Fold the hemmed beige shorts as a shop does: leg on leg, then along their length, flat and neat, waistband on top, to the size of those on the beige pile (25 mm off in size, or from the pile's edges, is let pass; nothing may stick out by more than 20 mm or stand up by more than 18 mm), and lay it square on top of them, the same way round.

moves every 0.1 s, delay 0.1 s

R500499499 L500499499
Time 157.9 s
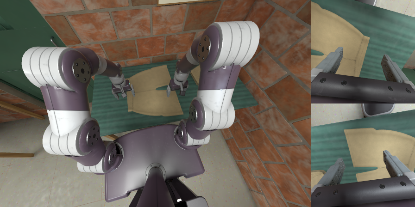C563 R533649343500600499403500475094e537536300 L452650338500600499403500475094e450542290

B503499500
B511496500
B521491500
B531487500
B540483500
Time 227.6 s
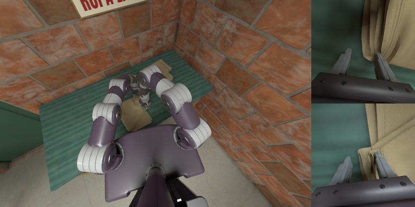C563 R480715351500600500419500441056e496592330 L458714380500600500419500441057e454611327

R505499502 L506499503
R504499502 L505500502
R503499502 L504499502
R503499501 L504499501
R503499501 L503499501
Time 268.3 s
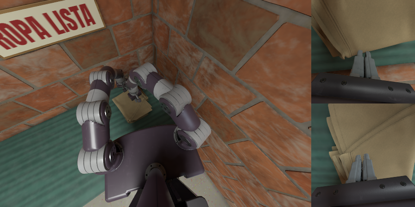C563 R461698356500600500426500433007e491585324 L434696385497599513402500480007e441594324

R504503511 L509503508501504501500
R504503509 L508503506501503501503
R503501505500500500503 L505501503501501500503
R501499502500500500503 L502500500501500500497
R500499499501500500497 L500499499500500500500
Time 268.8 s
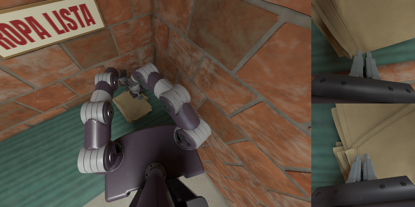C563 R463700362500600500426500433010e492588327 L438698389497599515401500485009e443598325

hold
R500499499500500500500
hold
hold
hold
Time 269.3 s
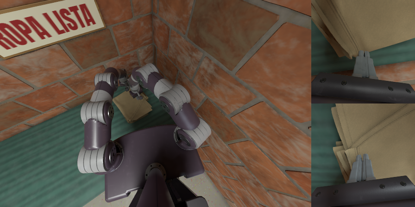C563 R463700362500600500426500433004e492588328 L438698389497599515401500485001e443598326

R501501499500500500505 L501501499
R501504499500500500505 L501503500
R502506499 L502505500
R502507500 L502507500
R503507500 L502508501
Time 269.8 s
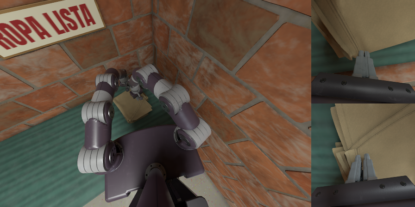C563 R463702362500600500426500433008e492589328 L438700390497599515401500485001e443600326

R503507500 L502507502
R503507500500500500503 L503507501
R504507500500500500503 L503506502
R505505501501500500496 L504505502
R505504502 L504504502
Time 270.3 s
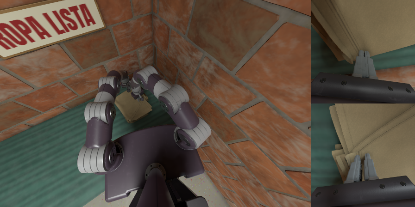C563 R465706362500600500426500433011e492593329 L439705391497599515401500485001e444605327

R506503502 L505503503
R506502502 L506501504
R507501503500500500497 L507500505
R509501504 L507501504
R509501504500500500506 L507500505
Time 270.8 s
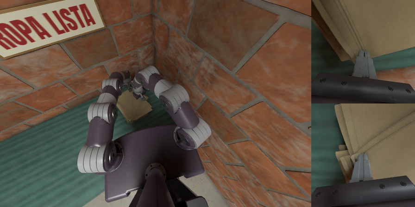C563 R468708364500600500426500433000e494594330 L442706394497599515401500485001e446610327

R508500504 L507500505
R507500504 L507501504
R507501504 L507501504
R507501504 L506501503
R506501503 L505501503
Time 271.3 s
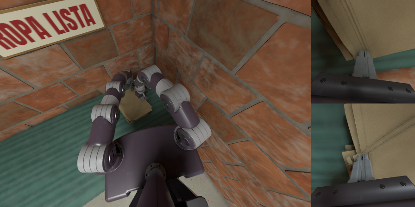C563 R472708367500600500426500433002e496595332 L446707397497599515401500485001e448615328

R504501501 L504501502
R503501501 L502502500
R502501500 L501501499
R501502500 L501501499
hold
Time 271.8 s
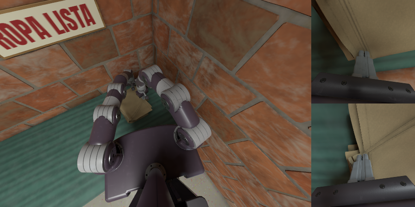C563 R473709368500600500426500433002e497595333 L447708398497599515401500485001e449619328

L501501500
hold
R502502500 L501501499
hold
hold
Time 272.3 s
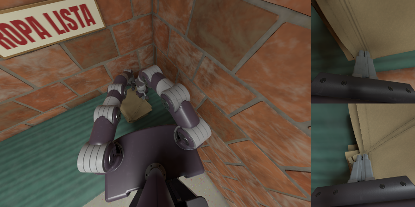C563 R473709369500600500426500433002e497596334 L447708398497599515401500485001e449620328

hold
R501499499
R502496499
R502496500
R502497501
R504498502
